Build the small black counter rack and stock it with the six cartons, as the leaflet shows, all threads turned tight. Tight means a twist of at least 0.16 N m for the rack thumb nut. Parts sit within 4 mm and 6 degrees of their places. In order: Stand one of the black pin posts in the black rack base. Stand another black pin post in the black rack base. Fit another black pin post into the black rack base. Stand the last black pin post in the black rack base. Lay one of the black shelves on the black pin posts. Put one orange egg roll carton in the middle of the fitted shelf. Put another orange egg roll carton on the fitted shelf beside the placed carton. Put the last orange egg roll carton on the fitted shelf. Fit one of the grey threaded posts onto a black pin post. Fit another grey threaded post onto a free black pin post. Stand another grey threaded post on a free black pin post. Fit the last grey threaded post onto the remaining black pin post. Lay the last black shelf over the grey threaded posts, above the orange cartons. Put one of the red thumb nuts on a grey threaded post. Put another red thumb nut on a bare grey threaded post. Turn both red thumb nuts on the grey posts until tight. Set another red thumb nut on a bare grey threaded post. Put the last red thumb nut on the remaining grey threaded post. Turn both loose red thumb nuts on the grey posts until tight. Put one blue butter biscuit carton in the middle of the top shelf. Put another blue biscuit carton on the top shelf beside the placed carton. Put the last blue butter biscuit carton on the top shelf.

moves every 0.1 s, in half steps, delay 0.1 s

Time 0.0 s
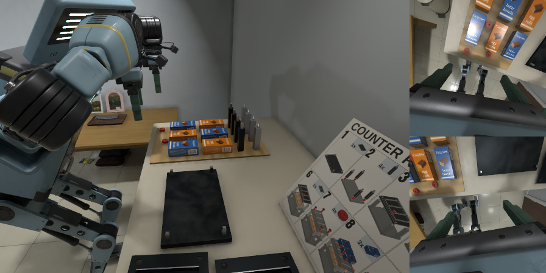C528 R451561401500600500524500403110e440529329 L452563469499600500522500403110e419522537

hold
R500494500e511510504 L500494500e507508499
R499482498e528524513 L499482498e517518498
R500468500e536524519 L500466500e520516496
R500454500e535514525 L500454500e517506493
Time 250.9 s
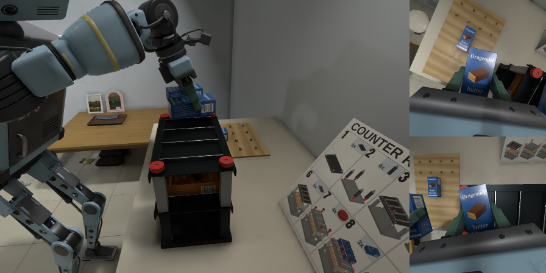C528 R494552384531594511534500406055e414524341 L485555432531594512534501406055e428516490

R511500464 L504478480500498500500
L500494494
hold
hold
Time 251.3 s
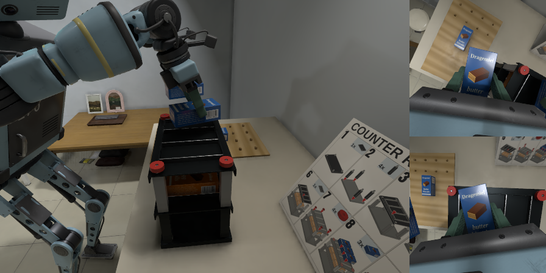C528 R496553380531594512537500407055e413524339 L485553429531594512535501406055e427515486

R500498500
L502500499
B502498495
B509493482
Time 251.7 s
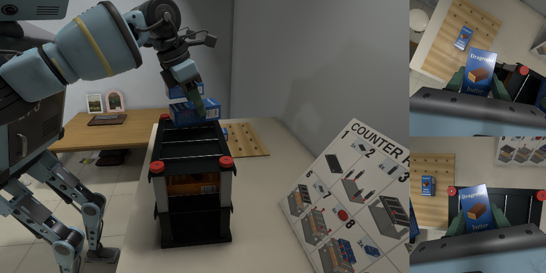C528 R496552378532594511535499406055e413524339 L486552427532594512533500406055e427515485

L500500497 B517485465
B524478450
B528474442
R500502494 B528474441
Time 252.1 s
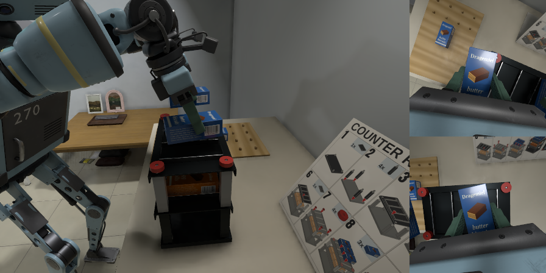C528 R495553346533594507523499403055e407524318 L492553397533594508521501402055e442515462

B525478447
B519484460
B510491478
R498496507500500500500
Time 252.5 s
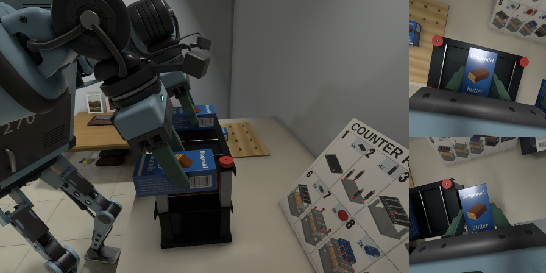C528 R491553316533594503510500401055e400524300 L494553367533594504508501400055e452515438

hold
hold
hold
hold
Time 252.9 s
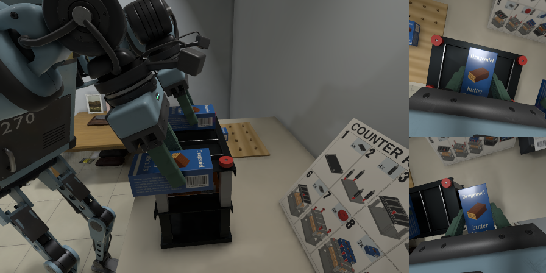C528 R490552318533594503511500401055e400524301 L493552369533594503508501400055e452515439

hold
hold
hold
hold
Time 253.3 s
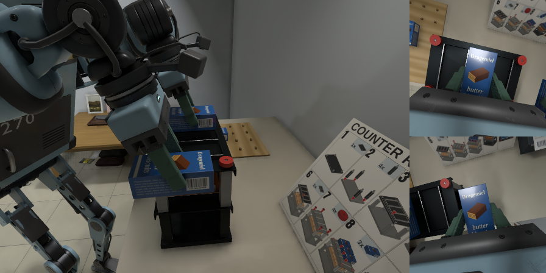C528 R490552318533594503510500401055e400524301 L493552369533594504508501400055e452515439

hold
L499512498
L496524498500498500500
L496518498
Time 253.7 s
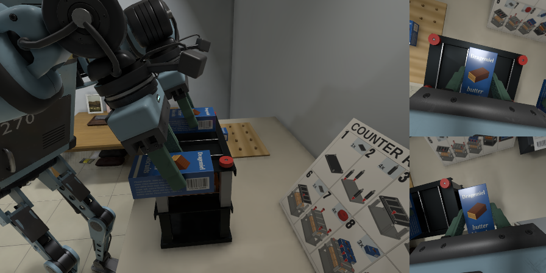C528 R490552318533594503510500401055e400524301 L493555368533594504509501400055e452516439

hold
L500500500
hold
L498502501
L498504501
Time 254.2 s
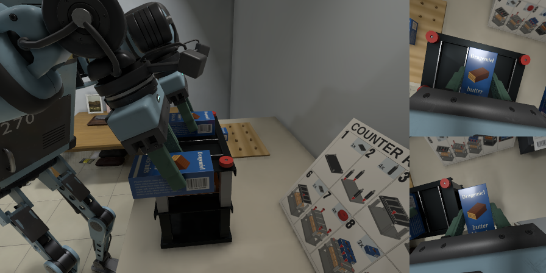C528 R490552318533594503510500401055e400524301 L492556368533594504509501400055e452517439

L500508503
L500508503
L500508500
L500508500
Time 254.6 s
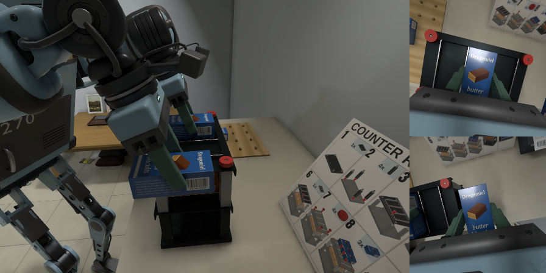C528 R490552318533594503510500401055e400524301 L492558368533594504509501400055e453518440

L500508500
L500508500
L500510500
L500510500
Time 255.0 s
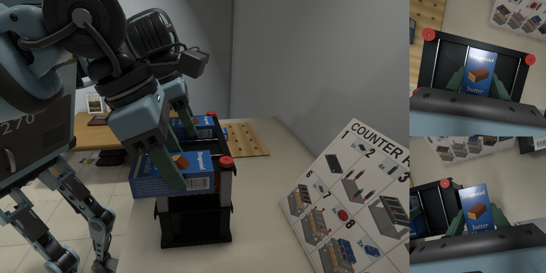C528 R490552318533594503510500401055e400524301 L492560368533594504509501400055e453519440

L500508500
hold
hold
L500502500500500500503
hold
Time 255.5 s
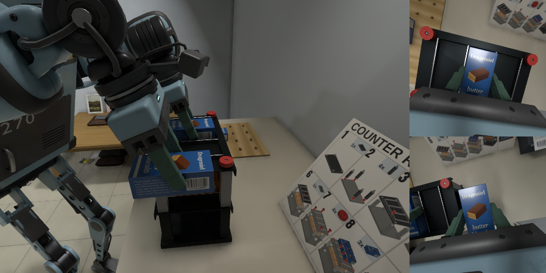C528 R490552318533594503510500401055e400524301 L492561368533594504509501400055e453519440

L500496500
L500470500
L498442504
L495436531
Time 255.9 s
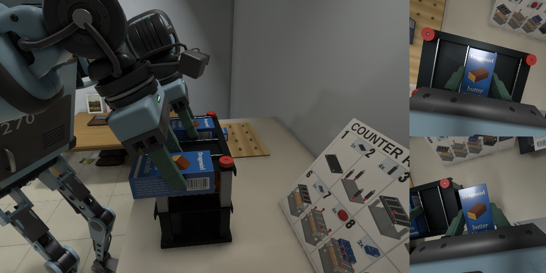C528 R490552318533594503510500401055e400524301 L493557368533594504509501400058e453516440

R500498506e498500501 L493446562e512468559
R504494531 L493470586e520478586
R506490558 L490490597
R509488577 L491502601501500502500
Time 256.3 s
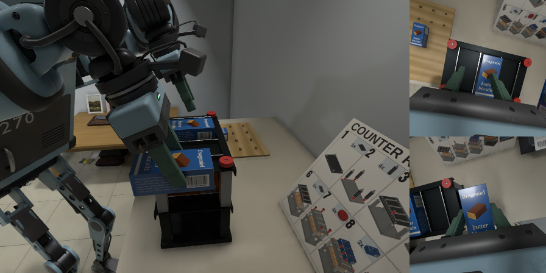C528 R491552322534594504511500401055e402523303 L491547383534594504509501400058e456512458

R511484591 L491500596
R511484594 L490500583
R510484590 L493500565
R508486578e520480547 L496500535e496498535
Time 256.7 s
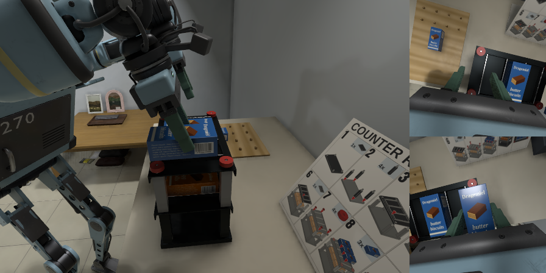C528 R493548344534594503510500401055e408521314 L489547404534594504509501400058e458514476

R506490561 L498502510
R504494531
hold
R500500500
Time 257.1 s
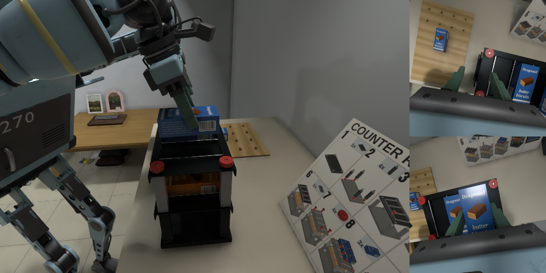C528 R494547353534594503510500401055e410519319 L489547406533594504509501400058e458514477

hold
R500502500
R502514496501498502500
R501528492
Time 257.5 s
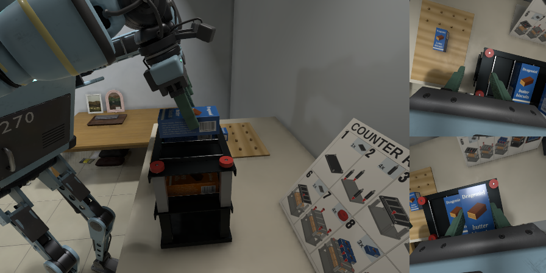C528 R494548353533594504511500401055e410520319 L489547406533594504509501400058e458514477

R500534494
R499530498
R500518500498500501500
R500504500
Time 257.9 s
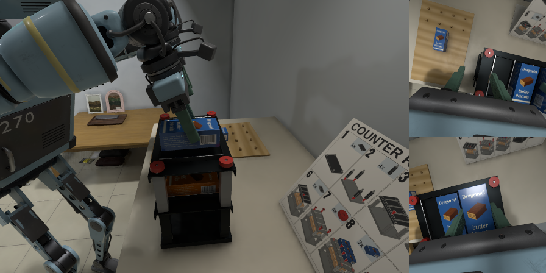C528 R494554352533594504511500401055e410523317 L489547405533594504509501400058e458514477

hold
hold
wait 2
R500502500
R502506499499500498500
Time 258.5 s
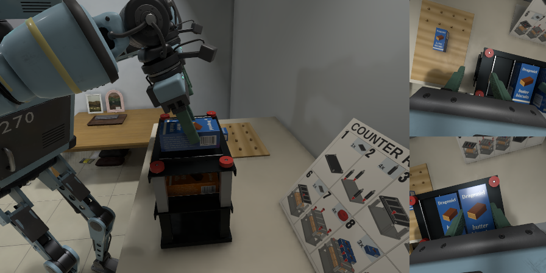C528 R494555352533594503511500401055e410523317 L489547405533594504509501400058e458514477

R500510497
R499510498
R500508500
R500506503
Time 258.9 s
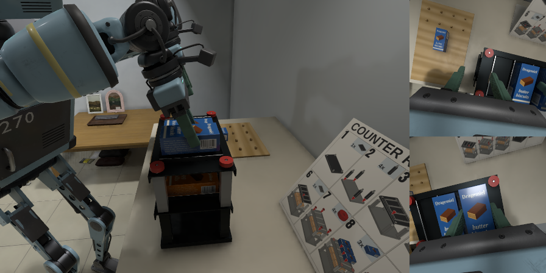C528 R494556351533594503511499401055e409525317 L489547405533594504509501400058e458514477

R500504506
R500504506
R500506503
R498508501
